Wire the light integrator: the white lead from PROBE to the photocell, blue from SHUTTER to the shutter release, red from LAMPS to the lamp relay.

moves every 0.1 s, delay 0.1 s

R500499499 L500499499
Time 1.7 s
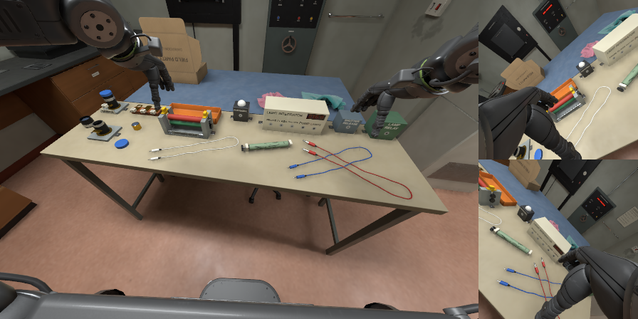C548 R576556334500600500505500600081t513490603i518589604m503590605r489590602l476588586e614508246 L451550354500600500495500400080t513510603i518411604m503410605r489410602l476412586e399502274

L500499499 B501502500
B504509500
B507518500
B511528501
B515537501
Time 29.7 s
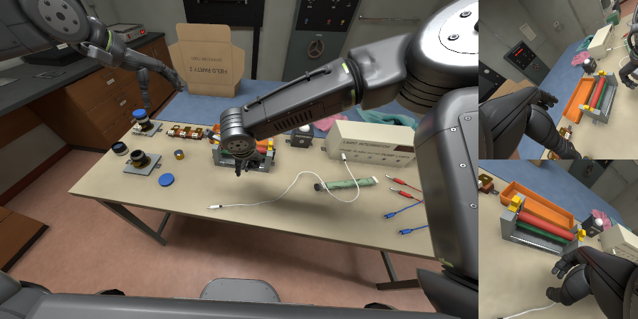C548 R502599329483596480557526578022t512522604i520557606m505557605r492534556l482532550e562515302 L451550354508600504435509425080t513510603i518411604m503410605r489410602l476412586e388517275

B492502547
B495501530
hold
hold
hold
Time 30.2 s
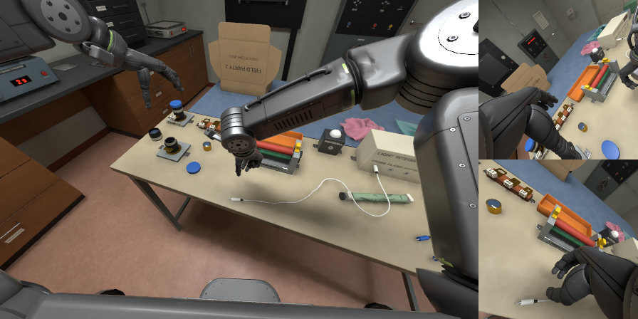C548 R503599330483596480557526578022t512522604i520557606m505557605r492534556l482532550e562515302 L451550354509600504435509425080t513510603i518411604m503410605r489410602l476412586e389517276

hold
hold
hold
hold
hold
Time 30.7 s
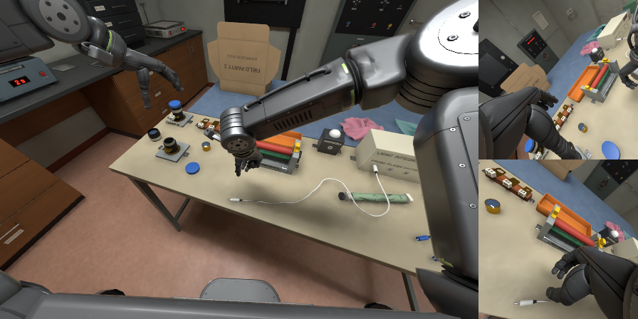C548 R502599329483596480557526578022t512522604i520557606m505557605r492534556l482532550e562515302 L451550354508600504435509425080t513510603i518411604m503410605r489410602l476412586e388517276

R502505493502495499500
R502511487505490498500
R503515482509482496500
R503517480512476496500
R503517480514471496500
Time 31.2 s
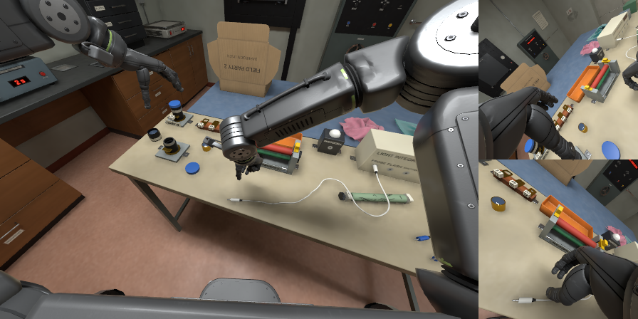C548 R503601327486598483551522583022t512522604i520557606m505557605r492534556l482532550e561514302 L451550354508600504435509425080t513510603i518411604m503410605r489410602l476412586e388517276

R503518481515469497500e504510505
R502519483514471498500e505515507
R501520485512475499500
R498522487509482500500
R495523490
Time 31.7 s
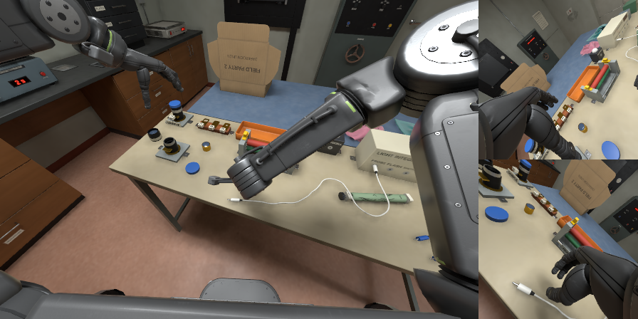C548 R504609321495600498516503599022t512522604i520557606m505557605r492534556l482532550e561517303 L451550354508600504435509425080t513510603i518411604m503410605r489410602l476412586e388517276

R496518493
R498510497501498500500
hold
R501501499
hold
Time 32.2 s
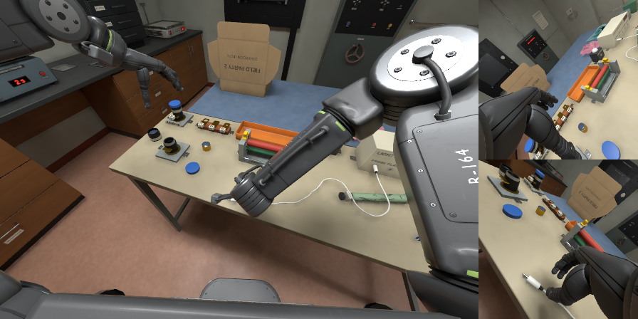C548 R502615319495600502506498600022t512522604i520557606m505557605r492534556l482532550e559522306 L451550354508600504435509425080t513510603i518411604m503410605r489410602l476412586e388517276

hold
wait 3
R502499499
hold
hold
hold
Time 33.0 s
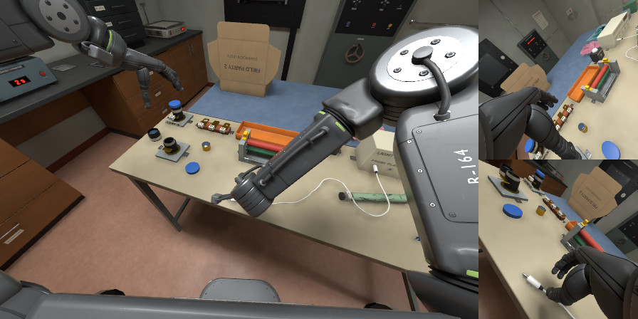C548 R502615319495600502506498600022t512522604i520557606m505557605r492534556l482532550e559522306 L451550354508600504435509425080t513510603i518411604m503410605r489410602l476412586e388517276

R498508499500501500500
R495516499500502500500
R493524498e483520508
R494526499500502500500
R496523499
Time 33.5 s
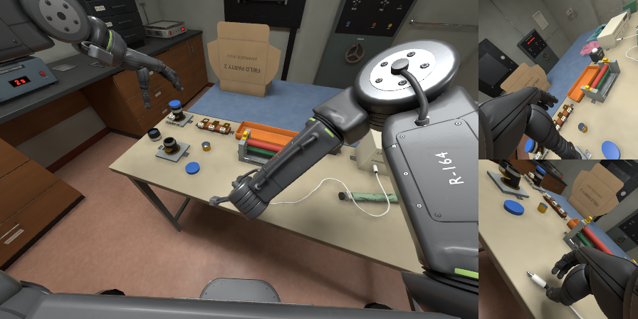C548 R501620319495600502507498600022t512522604i520557606m505557605r492534556l482532550e557526307 L451550354508600504435509425080t513510603i518411604m503410605r489410602l476412586e388517276

R499519499
R500512498
hold
hold
hold
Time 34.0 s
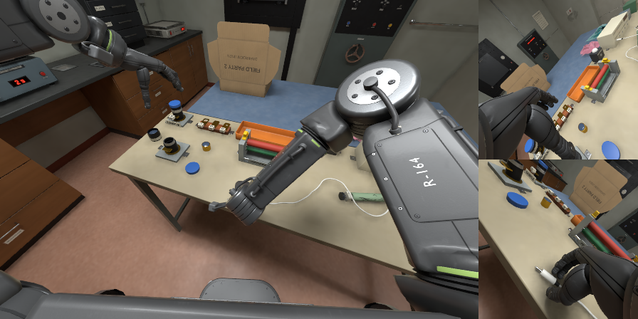C548 R500626318495600502508498600022t512522604i520557606m505557605r492534556l482532550e553532309 L451550354508600504435509425080t513510603i518411604m503410605r489410602l476412586e388517276

hold
R500501499500501501500t500499500
R499502500500502501500t500503500i500496500m500497500
Rt500505500i500494500m500495500
Ri500494500
Rt501506500i500494500m500495500
Rt501506500i500494500m500495500
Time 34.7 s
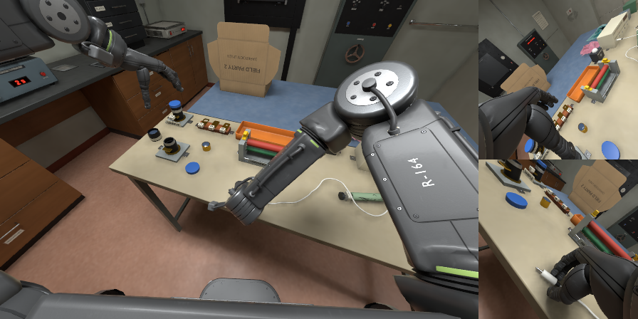C548 R500626319494600502510499600016t511524605i520552606m505553605r492534556l482532550e553532310 L451550354508600504435509425080t513510603i518411604m503410605r489410602l476412586e388517276

Rt501506500i500494500m500495500
Ri500494500m500495500
R501503499t501501499i499499499m500495500
Ri499499499m500495500
Rt501509498i498493498m500499499
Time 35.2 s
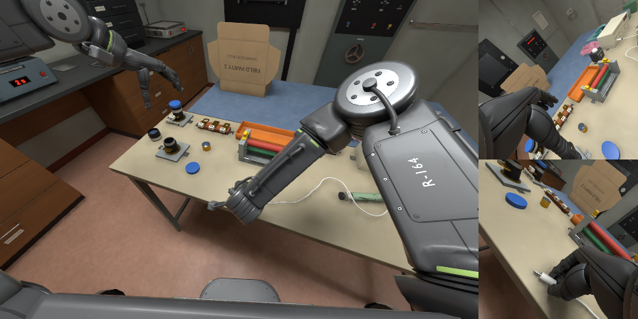C548 R500626319494600502510499599008t512526605i521547607m505547606r492534556l482532550e553532310 L451550354508600504435509425080t513510603i518411604m503410605r489410602l476412586e388517276

Rt502516496i499492497m500498498r500500498l500501499
Rt502521494i498491496m500496497l501500498
R502501499m499494497r500500497l501500498
R503491499i497490496l501500498
R507477499r500500498l500500498e508480494
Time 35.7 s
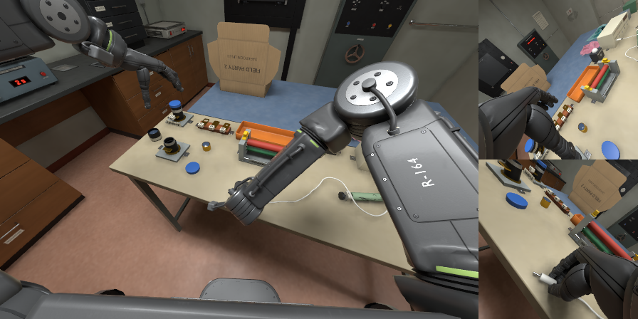C548 R500626319494600502510499599006t511528605i521545606m506546605r492534553l483533548e553532310 L451550354508600504435509425080t513510603i518411604m503410605r489410602l476412586e388517276

R517459496500501500500e520464487
R529447495498504500500i497489496r500500498l500500498
R543446496493511500500
R553451500488519501500r500500498l500501498
R556462504485526502500e561474470
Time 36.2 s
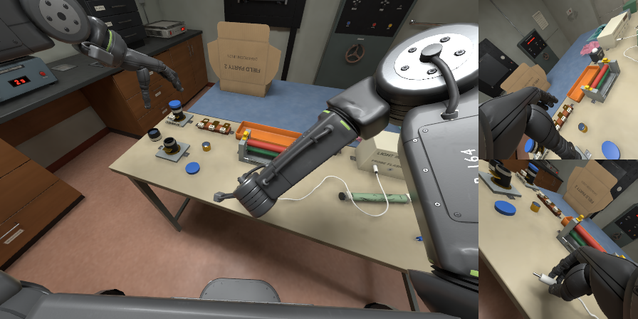C548 R507612318494600500514501599005t510528605i521545606m505546605r492534551l482533545e563520304 L451550354508600504435509425080t513510603i518411604m503410605r489410602l476412586e388517276

R553472507483530504500r499500498e555483472
R549481508483533506500e548492475
R547486509484534507500
R547490510485534508500r500501499l500501499
R548493511486534508500
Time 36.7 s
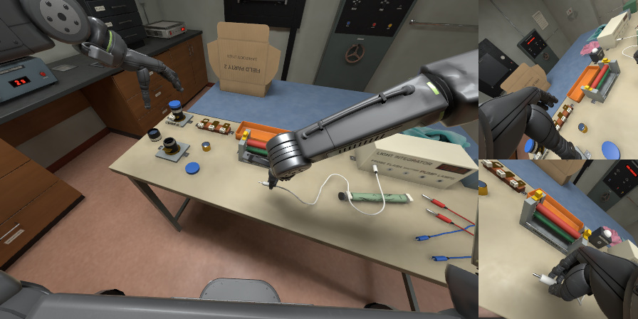C548 R527601320485597483550522584005t510528605i521545606m505546605r491534549l482534544e585513293 L451550354508600504435509425080t513510603i518411604m503410605r489410602l476412586e388517276

R548496512487534509500
R548498513488535510500
R547500514490535512500
R547502514491535512500r500501499e534518477
R547504515493535512500e530517478
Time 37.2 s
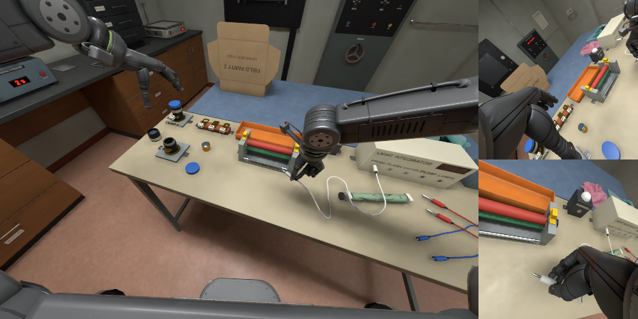C548 R544599324462590479577543548005t510528605i521545606m505546605r492535548l482535543e601519284 L451550354508600504435509425080t513510603i518411604m503410605r489410602l476412586e388517276

R547506515495535510500
R547507516497536508500
R546509517498537505500
R546511519499538502500
R546514520499537501500
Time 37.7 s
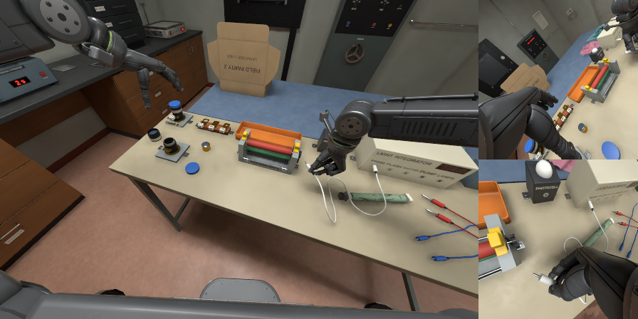C548 R562601332443582496582557505005t510528605i521545606m505546605r492535547l482535543e612526276 L451550354508600504435509425080t513510603i518411604m503410605r489410602l476412586e387517276

R550518525499536500500
R552523529499532500500e503521506
R550527531499525499500
R544528530500516499500
R533527526e495524516
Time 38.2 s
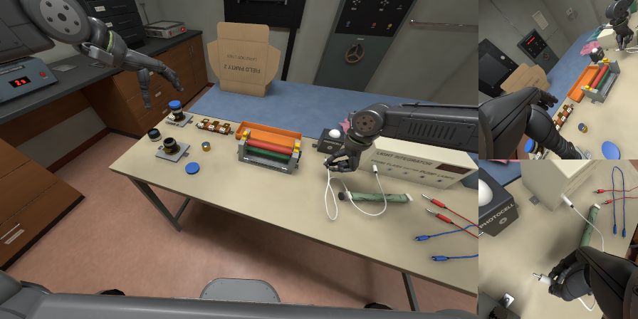C548 R580608341445582519576558469005t510528605i521545606m505546605r492535547l482535543e614533276 L451550354508600504435509425080t513510603i518411604m503410605r489410602l476412586e388517276

R523524520
R513516512
hold
hold
hold
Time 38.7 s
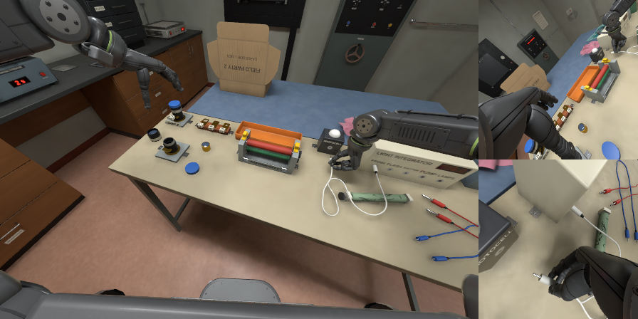C548 R591617350448582524572557461005t510528605i521545606m505546605r492535547l482535543e613539280 L451550354508600504435509425080t513510603i518411604m503410605r489410602l476412586e387517276

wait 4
R499499499
hold
hold
R502500507498502501500
R505502516496504502500
R508502524494505502500
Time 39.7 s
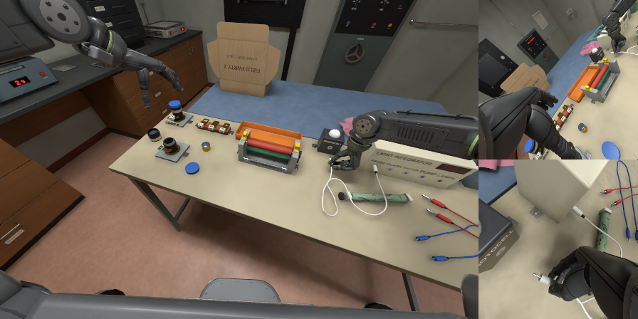C548 R591618351448582524572557461005t510528605i521545606m505546605r492535547l482535543e613539281 L451550354508600504435509425080t513510603i518411604m503410605r489410602l476412586e387517276

R509503528494505502500
R509502527
R507501524
R506500519
R505499515
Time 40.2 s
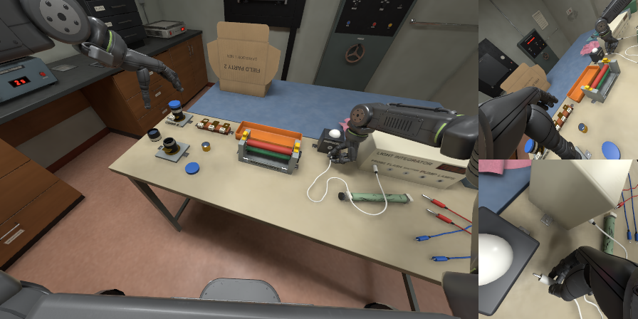C548 R595619361447582521568556453005t510528605i521545606m505546605r492535547l482535543e605544290 L451550354508600504435509425080t513510603i518411604m503410605r489410602l476412586e387517275

R505499511
R503499509
R502499506
hold
hold
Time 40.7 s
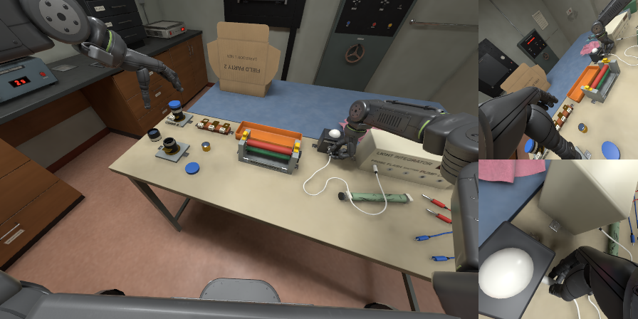C548 R596619366447582521568556453005t510528605i521545606m505547605r492535547l482535543e600547295 L451550354508600504435509425080t513510603i518411604m503410605r489410602l476412586e387517276

hold
hold
R501499503t505520493i496488496m500492496r500501500
R502498505t505521492
R502498507i496488495m500491495
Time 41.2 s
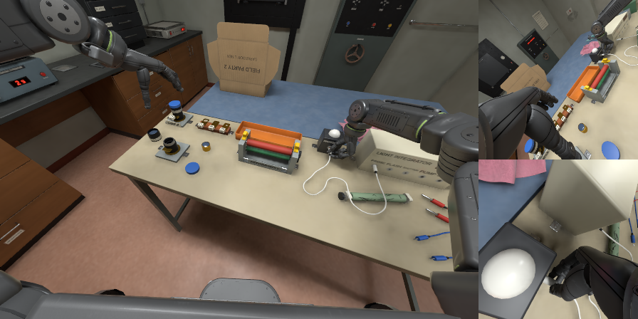C548 R597619366447582521568556453005t509529605i521545606m505547605r492536547l482535543e600547295 L451550354508600504435509425080t513510603i518411604m503410605r489410602l476412586e388517276

R501499508
R501499509
R502498509
hold
hold
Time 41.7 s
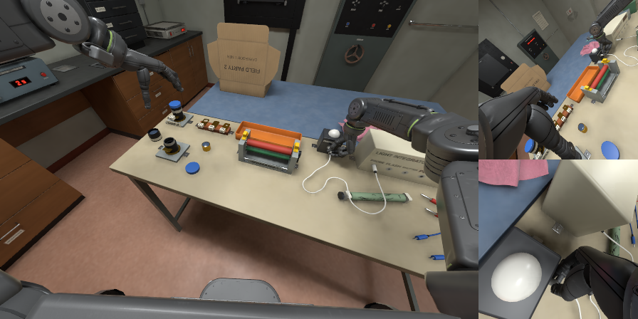C547 R597619369447582521568556453004t507531604i520546607m505548606r492536547l482535543e597549298 L451550354508600504435509425080t513510603i518411604m503410605r489410602l476412586e388517277

hold
R501499506
hold
hold
R500499502501500500500t506514495i498490496m500492496
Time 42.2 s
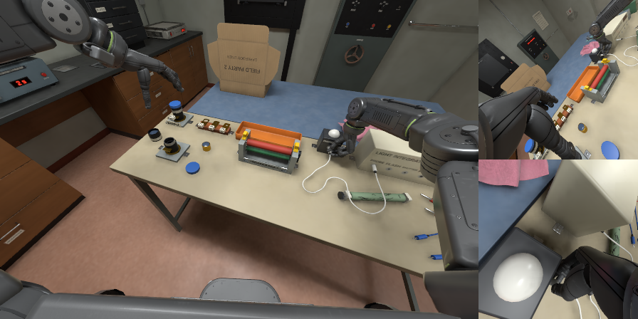C547 R597619370447583521568555453004t507531604i520547607m505549606r492536547l482535543e596550299 L451550355508600504435509425080t513510603i518411604m503410605r489410602l476412586e388517277

R499500496500500500500t501505499i499496499m500497499
R499500494t499500500i500501500m500501500
Rt499499500i499501500m500502500
Rt499499499i499502499m500503500
Rt499499499i499503500m500503500
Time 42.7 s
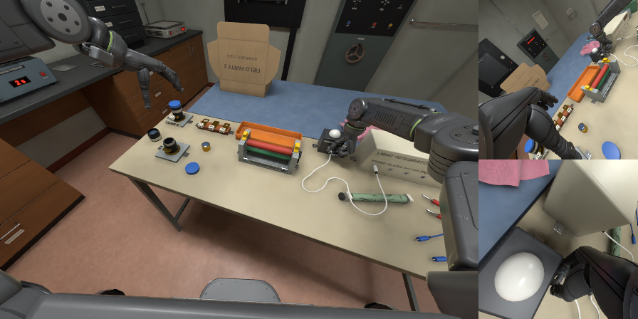C548 R597619368447582521568556453009t507528605i520548607m505550605r492536547l482535543e598548296 L451550354508600504435508425080t513510603i518411604m503410605r489410602l476412586e387517276

R499499497503497499500t501496499i500507499m500506500r500499501l500500501
R498499497506494498500t503493500i500509499m500506500r500500503l500499503
R497499497509491497500t504495501i500506499m500504500r500498505
R497499497509491497500t504498501m500501500r500499503l501499504e511489489
R498499497507493498500r500498503
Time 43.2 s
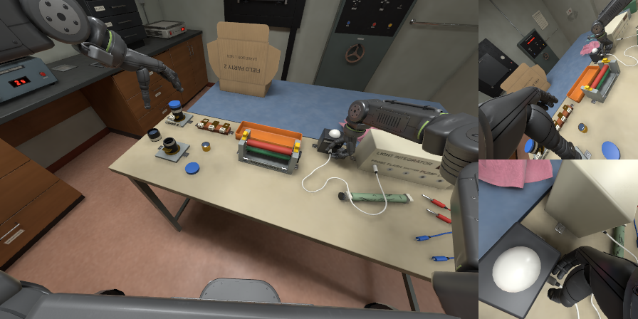C548 R596619367448582523572557461022t510522604i519557605m505557605r492535551l482534546e600547294 L451550354508600504435509425080t513510603i518411604m503410605r489410602l476412586e387517276

Rr500499503l500499503
R499499498l500499502
Ri501499500
Rr500500501l500500501
Rr500500501
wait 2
R500498497
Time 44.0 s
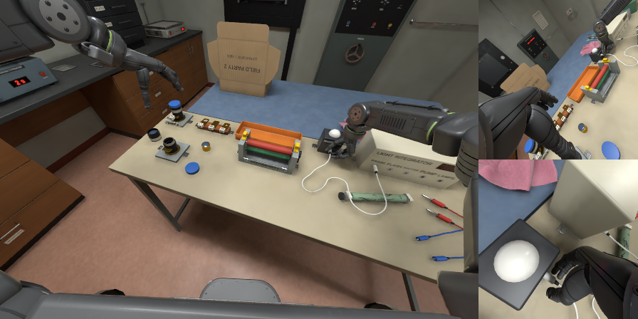C548 R596619367448582524575557467021t512522605i520556605m505556605r492533555l482533550e603544292 L451550354508600504435509425080t513510603i518411604m503410605r489410602l476412586e387517276

R500490489
R500480479500497500500i500501500
R495474470501488500500
R488474465501478500500
R484479468500469500500
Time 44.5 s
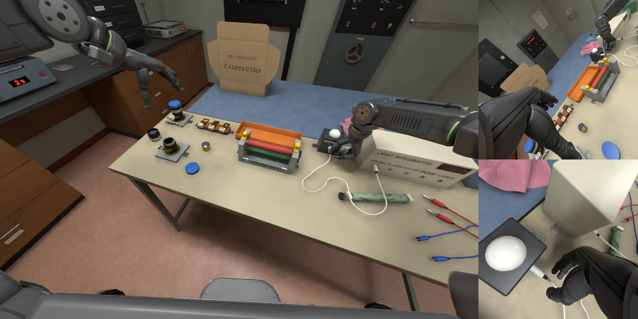C548 R595613361447582521577557472022t512522605i520557605m505556605r492533555l482533550e607541287 L451550354508600504435509425080t513510603i518411604m503410605r489410602l476412586e387517275

R483484474500464500500m500501500
R483488479500461499500e507493489
R484490481500461499500
R483490482501461497500
R483490481502461495500t501499500
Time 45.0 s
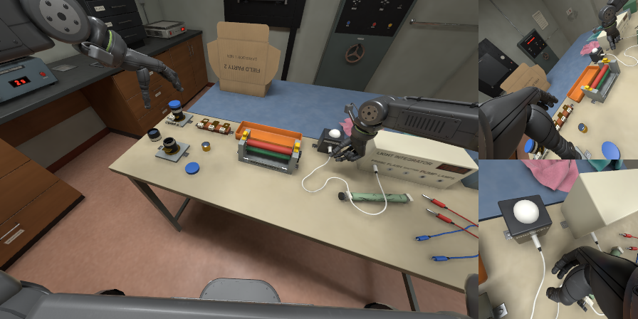C548 R589608351444583495582556511022t512522605i520557605m505557605r492533555l482533550e613537280 L451550354508600504435509425080t513510603i518411604m503410605r489410602l476412586e387517276

R483490482504462493500
R482491482505462491500
R482492482507463491500e504493491
R481492482508463491500
R481492481508463492500
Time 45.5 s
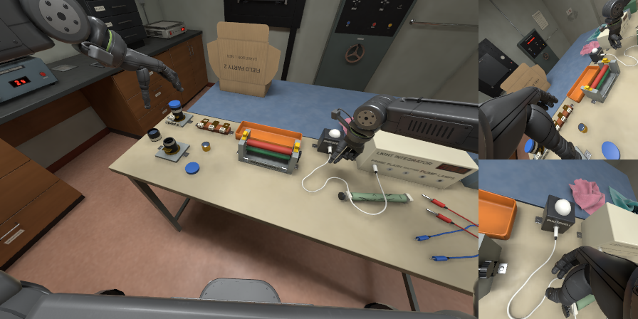C548 R582604344462589474570546555023t513521605i520557605m505557605r492533555l482533550e615535276 L451550354508600504435509425080t513510603i518411604m503410605r489410602l476412586e387517276

R481492480509463493500
R481492480510463494500
R481492479511463496500e513509480
R479492478511465496500e514511479
R477491475511469497500
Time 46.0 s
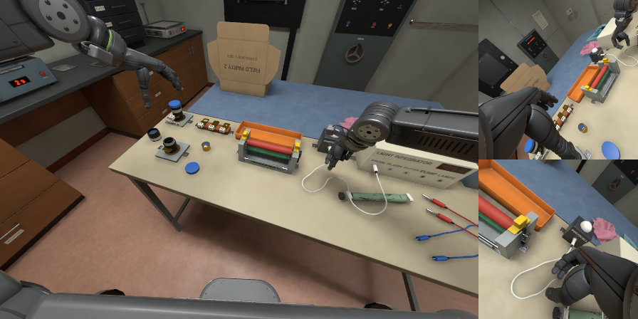C548 R575602336484595473536531588023t513521605i520557605m505557605r492533555l482533550e619535269 L451550354508600504435509425080t513510603i518411604m503410605r489410602l476412586e388517276

R474490472509476498500
R474490472507484499500
R480492478
hold
hold
